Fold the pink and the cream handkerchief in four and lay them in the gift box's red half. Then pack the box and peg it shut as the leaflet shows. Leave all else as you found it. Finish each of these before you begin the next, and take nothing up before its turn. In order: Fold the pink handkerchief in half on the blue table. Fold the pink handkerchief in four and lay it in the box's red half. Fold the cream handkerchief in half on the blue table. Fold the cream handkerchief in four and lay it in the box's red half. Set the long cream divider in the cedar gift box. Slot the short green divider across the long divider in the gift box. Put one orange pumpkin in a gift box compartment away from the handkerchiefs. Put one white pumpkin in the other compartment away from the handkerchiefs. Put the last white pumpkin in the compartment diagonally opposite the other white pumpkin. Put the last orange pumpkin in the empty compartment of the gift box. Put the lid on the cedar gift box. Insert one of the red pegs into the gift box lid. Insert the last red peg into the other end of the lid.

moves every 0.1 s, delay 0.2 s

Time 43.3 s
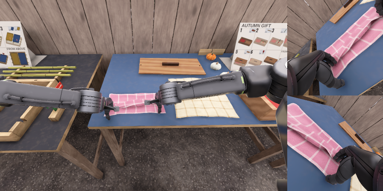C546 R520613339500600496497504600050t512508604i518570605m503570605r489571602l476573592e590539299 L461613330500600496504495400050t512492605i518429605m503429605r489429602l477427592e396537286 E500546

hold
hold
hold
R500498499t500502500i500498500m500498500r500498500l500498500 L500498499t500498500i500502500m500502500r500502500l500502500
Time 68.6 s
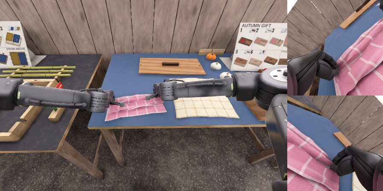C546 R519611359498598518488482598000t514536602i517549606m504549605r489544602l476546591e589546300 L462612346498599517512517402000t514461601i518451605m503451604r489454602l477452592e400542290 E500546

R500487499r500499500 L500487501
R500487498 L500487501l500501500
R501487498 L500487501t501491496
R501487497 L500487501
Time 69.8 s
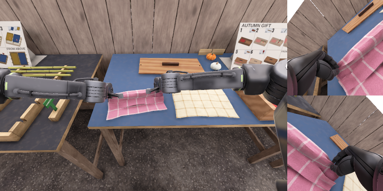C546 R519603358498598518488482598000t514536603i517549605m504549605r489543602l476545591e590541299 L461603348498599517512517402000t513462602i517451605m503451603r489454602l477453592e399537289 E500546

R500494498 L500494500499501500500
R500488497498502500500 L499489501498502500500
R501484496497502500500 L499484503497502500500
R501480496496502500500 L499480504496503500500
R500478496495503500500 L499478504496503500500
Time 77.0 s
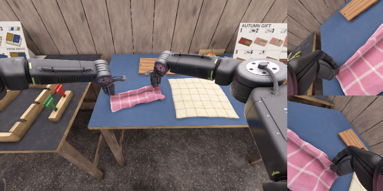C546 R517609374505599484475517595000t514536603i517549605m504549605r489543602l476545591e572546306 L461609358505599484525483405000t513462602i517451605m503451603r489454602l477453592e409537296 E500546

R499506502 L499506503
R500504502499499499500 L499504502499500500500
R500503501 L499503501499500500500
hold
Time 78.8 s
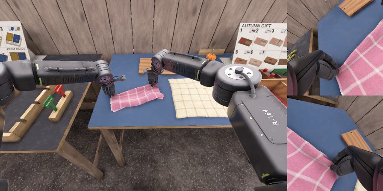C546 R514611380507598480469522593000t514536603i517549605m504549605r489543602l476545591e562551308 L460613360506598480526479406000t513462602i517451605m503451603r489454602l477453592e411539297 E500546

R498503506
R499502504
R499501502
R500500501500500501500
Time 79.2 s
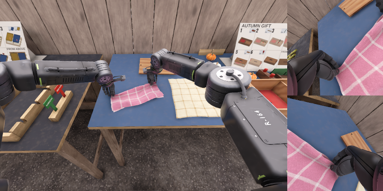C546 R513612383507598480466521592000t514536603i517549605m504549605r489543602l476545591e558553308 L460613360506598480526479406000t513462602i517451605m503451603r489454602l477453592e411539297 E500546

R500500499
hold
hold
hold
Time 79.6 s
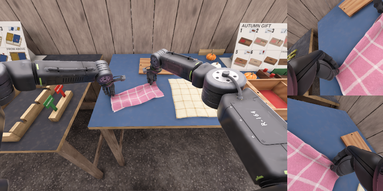C546 R513613384507598480466521592000t514536603i517549605m504549605r489543602l476545591e557553308 L460613360506598480526479406000t513462602i517451605m503451603r489454602l477453592e411539297 E500546

hold
hold
R501499498
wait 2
R501499499502500500500 L500499500502499501500
R501500500504500501500t500507497i500493497m500497499r500502500l500502500 L500500500504499501500t501496498i500506498m500500501r500498500l500498500
R500500500505501502500t499497500i500499499m500501500r500507500l500506501 L500500501505499502500t500506501i500500499m500497501r500494500l500495500
R500500500506501502500t499492502i500502500m500502500r500507500l500506500e507496500 L500500501505499502500t499512503i500497501m500497502r500493500
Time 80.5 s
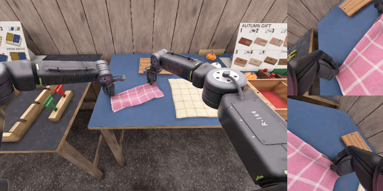C546 R513613384507598482466519592001t514536603i517549605m504549605r489544602l476545591e558553308 L460613361505598482527481406000t513462602i517451605m503451604r489454602l477453592e411539297 E500546

R500500501506501502500t499487502i500507500m500507500r500510500l500508500 L500500501506498502500t499516503i500492501m500494501r500492500l500491500
R500500501506501502500t499491502i500504501m500504501r500505500l501505500 L500500501506498502500t500510502i500495501m500497501r500496500l500495500
R500499501506501502500t500492500i500506500m500506500r500507500l500508500 L500500501506498502500t500508501i500494500m500494500r500494500l500493500
R500500500506501502500t500498500i500502500m500502500r500502500l500504500 L500500500506499502500t500502500i500499500m500499500r500498500l500498500e502499501
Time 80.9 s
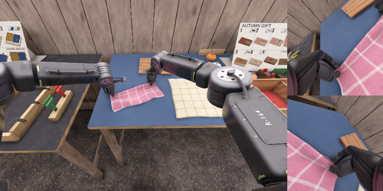C546 R512613385505599488467513593013t513527604i517553605m504553605r489552602l476553592e561552308 L459613362504599488529487405015t512474604i517446606m503446605r489446602l477445592e411539297 E500546

R500499500506501502500t500495500i500505500m500505500r500506500l500506500 L499499500506499502500t500505500i500495500m500495500r500494500l500494500
R500499500506501502500t500498500i500502500m500502500r500502500l500502500 L499499501506499502500t500502500i500499500m500499500r500498500l500498500
R500498501505500502500t500495500i500505500m500505500r500505500l500505500 L499499501505498502500t500505500i500495500m500495500r500495500l500495500
R500499501504500502500t500499500i500501500m500501500r500501500l500502500 L500499501504498502500t500502500i500499500m500498500r500499500l500499499
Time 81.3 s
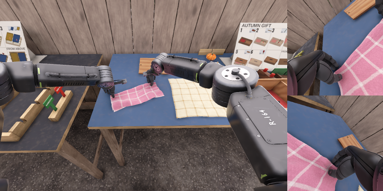C546 R512613386502600495468505595023t512521605i517557605m503558605r489558602l477559592e564551307 L459613362501600495530495405024t512479604i517442606m503442605r489442602l477440592e411539297 E500546

R500499501t500495500i500505500m500505500r500505500l500506500 L500499501t500505500i500495500m500495500r500495500l500495499
R500499501t500498500i500502500m500502500r500502500l500502500 L500499501t500502500i500499500m500498500r500499500l500498500
R500499501t500494500i500506500m500506500r500506500l500505500 L499499502t500506500i500495500m500495500r500495500l500495500
R499499501t500498500i500502500m500501500r500501500l500501500 L499499502t500502500i500498500m500499500r500499500l500499500
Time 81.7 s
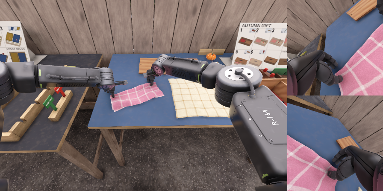C546 R512613387500600499468501595031t512518605i518561605m503561605r489562602l476564592e565551307 L459613363500600499532500405032t512483604i517438606m503438605r489438602l477436591e411539297 E500546

R499499501t500494500i500505500m500505500r500505500l501505500 L499500502t500505500i500494500m500495500r500495500l500495500
R499499501i500504500
L500499500
Rl500501500
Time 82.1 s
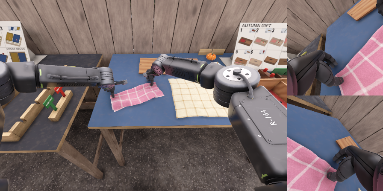C546 R512613388500600499468501595040t512513605i518566605m503566605r489566602l477568592e564551307 L458613364500600499532500405041t512487605i517434606m503434606r489434602l476432592e411539297 E500546

R501500499
hold
hold
R500497499 L500498499
R500495498m500501500r500501500l500501500 L501496499t500501500r500499500
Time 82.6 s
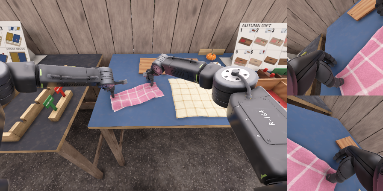C546 R512613389500600499468501595045t512511605i518568605m503568605r489568602l477570592e563552307 L458613364500600500532500405045t512489604i517432606m503432606r489432602l476430592e411539297 E500546

R501491498501500500500 L501492499
R501488497 L501489498501500500500
R502484495501499500500 L501485496
R502482492 L502483494501499500500m500499500e500490498
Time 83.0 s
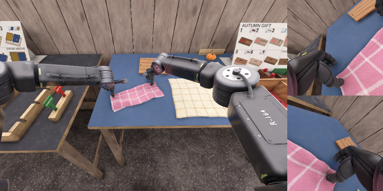C546 R512611388500600500468500595045t512511605i518568605m503569605r489569602l477571592e564550307 L458611364500600500532500405045t512489604i517432606m503432606r489431602l476430592e411538297 E500546

R504483489501499501500 L503483491
R506485486 L505484488501499501500
R507488483501499500500 L506487485501499501500
R507491480501499500500t500499500 L507491483l500499500
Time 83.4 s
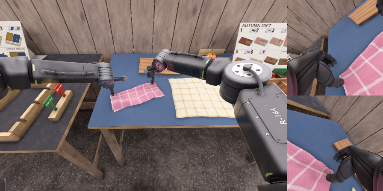C546 R513604385500600501467498594045t512511605i518568605m503569605r489569602l477571592e569546306 L460604361499600501533501406046t512490604i517432606m503431606r489431602l476430592e410535296 E500546

R508495479501499500500 L507495481501499500500
R508498479501499501500 L507498481501499500500
R508501479e518494494 L507501481501499500500
R507504479500499501500i500501500 L507504481501499500500i500499500r500499500
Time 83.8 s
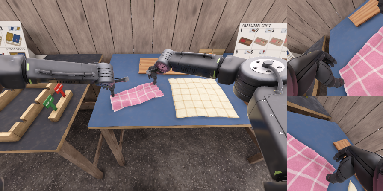C546 R515603379499600503466497594046t512510605i518568605m503569605r489569602l477571592e577543304 L461603356499600502534503406046t512490604i517432606m503431606r489431602l476429592e409533295 E500546

R507507481500499500500 L507508483
R506511483501499500500 L506512485501499500500
R505514486501499500500 L505514488t501501500
R504516489 L503516491501499501500
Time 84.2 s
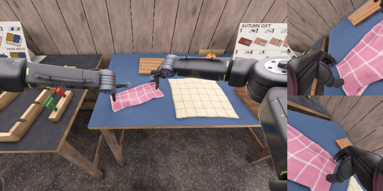C546 R517605373499600504465496594046t512510605i518569605m503569605r489569602l477571592e583543302 L464606350499600504535504407046t512490604i517431606m503431606r489430602l476429592e409534295 E500546

R502516493500499500500 L502515494e507506505
R501514496 L501514497
R501510498 L500510498
R501507498 L500506499
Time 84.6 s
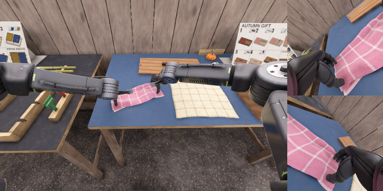C546 R518611370499600504464495593046t512510605i518569605m503569605r489569602l477571592e585546302 L465612348498600505536505407047t513490605i517431606m503431606r489430602l476429592e410536297 E500546

L500503499
L500501499
hold
hold
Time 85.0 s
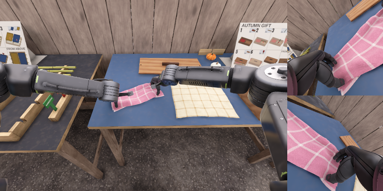C546 R519613370499600504464496593046t512510605i518569605m503569605r489569602l477571592e585546302 L465613348498600504536505407047t513490605i517431606m503431606r489430602l476429592e411537297 E500546

hold
hold
R499499499
R499499500
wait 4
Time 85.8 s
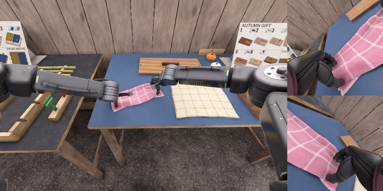C546 R518613370499600504464496593046t512510605i518569605m503569605r489569602l477571592e584546302 L465613348498600504536505407047t513490605i517431606m503431606r489430602l476429592e411537297 E500546

R500501499 L500500499500499499500
R500502499500499501500 L500502499
R500502499 L500503499
R500502499 L500503499499500500500
R500502499 L500502499
R500503499 L500502499
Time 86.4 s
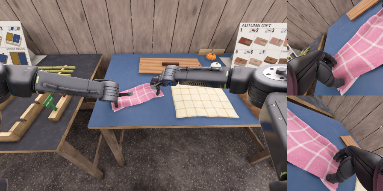C546 R518613370498600504463495593046t512510605i518569605m503569605r489569602l477571592e585547302 L465614348499600504537504407047t513490604i517431606m503431606r489430602l476429592e411538297 E500546

R500503499 L500503499
Rt501500500 Lt499500500
hold
Rt501500500r500498500l500498500 Lt499499500i500502500m500502500r500502500l501502500
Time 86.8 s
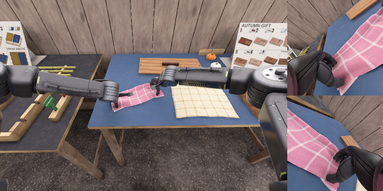C546 R518614370498600504463495593046t512510604i518569605m503569605r489569602l477571592e584548302 L465614348499600503537504407046t513490604i517431606m503431606r489430602l476429592e411538297 E500546

Rt501507500i500496500m500498500r500494500l500494500 Lt500493500i500503500r500506500l501506500
Rt501514498i500493499m500496499 Lt501486498i500507499m500504499
Rt502520497i500490499m500494499 Lt501480497i500510499m500505499r500505500l500505500
R500503500501500500500t502518497i500491499m500494499r500496500l500496500 L500502500t501482497i500509499m500506499r500504500l500504500
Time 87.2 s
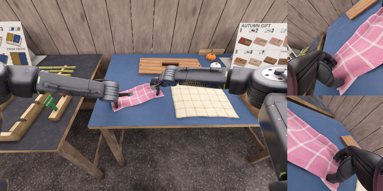C546 R518614370498600504463496593040t512514604i518566605m503567605r489564602l477566592e584548303 L465614348499600503537503407040t513486604i517434605m503433605r489435602l477434592e411538298 E500546

Rt501513497i500492499m500494499r500495500l500495500 L500501500502500501500t501487497i500508499m500506499r500505500l500505500
Ri500494499m500494499r500494500l500494500 Lt500495499m500506500r500507500l500506500
R501501498501500500500t500500501i500497500m500496500r500494500l500494500 L500501498t500501501i500503500r500506500l500506500
Rt499497502m500497501r500495500l500495500 L500502498501500500500t499503501i500501500r500505500
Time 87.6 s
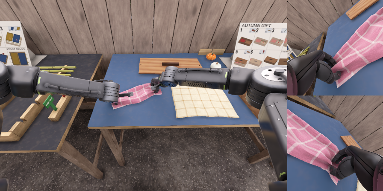C546 R518615370498600505463495593013t514532601i518556604m503560604r489559602l477561592e584548302 L465614348498600504537505407014t514468601i517444604m503441604r489441602l477439592e411538297 E500546

R501502499501500501500t499495502i500500501l500496500 L500502498501500500500t499505502i500499501r500501500l500501500
R500502499501500501500t499497501i500499500m500498500r500497500l500497500 Lt499509503i500498501m500500501r500498500l500498500
R500503499502500501500i500498500m500498500r500497500l500497500 L500502499501500501500t499510503i500498501
Rt500499501m500498500 Lt499508503i500500501m500501501r501500500l500500499
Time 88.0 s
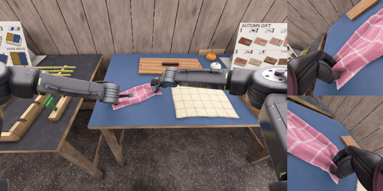C546 R518615370497600506463493593012t514531602i518555605m503557605r489554602l477555592e585548302 L465614348498600506537506407015t513471602i517444605m503442605r489444602l477442592e411539298 E500546

Rt500504499i500495499m500497499 L500504499501500501500t500502501i500502500r500505500l500505500
R500502499501500500500t501508498i500494498m500496499l500499500 L500504499502500500500t500495499i500506498m500502499
R500502499502500501500i500494498m500496499r500499500 L500503499502500501500t501488496i500510497m500505498r500505500l500505500
Rt501506498m500497500l500499500 L500503500502500501500t501487496
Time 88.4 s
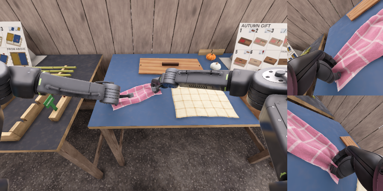C546 R518615370497600508463491592004t514535601i518551604m503553604r489551602l477553592e585549302 L465614349497600508537508407012t513469602i517447604m503444605r489447602l477446592e411539298 E500546

R500502500502500501500t500505498i499495499m500497500r500498500l500498500 L500502500502500501500t501491497l500501500
R500502499502500501500 L500501499502500501500t501493498i500505499m500502500r500501500l500501500
R500502499503500501500t501505498i500495499 L500502499503500501500t501493497i500506498r500501500
R500502499503500501500t501506499m500497500r500498500l500499500 Lm500502500l500502500
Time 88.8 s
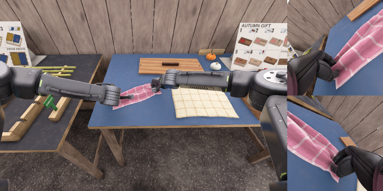C546 R518615370496599510463489592002t513536601i517550604m503552604r489550602l476551592e586550302 L465615348496599510537511408004t513464601i518449604m503448604r490449602l477447592e411539298 E500546

R500502499503500501500t501506498l500499500 L500502499503500501500t501492497i499507498m500502500r500502500
R500502499503500501500t501507498i499494498m500496499l500498500 L500502499503500501500
R500503499503500501500i499493498r500498500 L500502499503500501500
R500503499502500501500 L500502500503500501500m500502499l500501500
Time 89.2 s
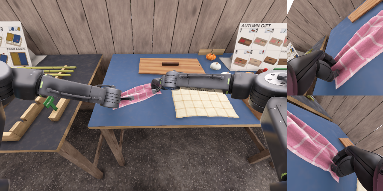C546 R518615370495599514463485592000t513537601i518550604m503550604r489548602l476550592e587551301 L465615348495599514536514408003t513464601i517449604m503448604r490451602l477449592e412540298 E500546

R500503500502500501500t501507497m500497499l501499500 L500503500i500508498m500503499
R501502500
Lr500501500
Rl500499500 Lt502491497
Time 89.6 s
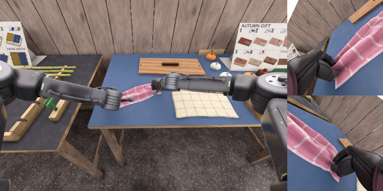C546 R518615370493598517463482591000t513537601i517550604m503549604r489547602l477548592e588552301 L465615349494598516536517408003t513464601i517449605m503449604r490452602l477450592e412540299 E500546

R500503500i500492498 L500502500
Rt501508497 Ll500501500
Rr500499500 Li500509497
Rm501497499 Lm500503499r500501500
Rm501496499r501498500l500499500
hold
Ri500492497m500496499
Rt501509497
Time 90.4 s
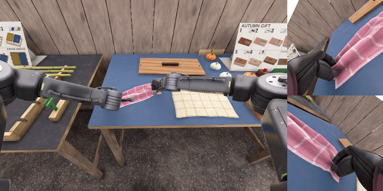C545 R518615371493598517463482591000t513537601i518550605m504549604r489546603l477547592e589552301 L465615349494598516536517408002t513464602i518449605m503449604r490453602l477451592e412540299 E500546

R500503500
R500502500499501500500 L499501501499500500500
R500500501498501500500i499491497 L499499501
R500496501497501499500r500498499 L499496503498501499500
R500492502497501499500 L499492504497501499500
R500488502497502499500m500496498l500499500 L498488504496502499500t501491496
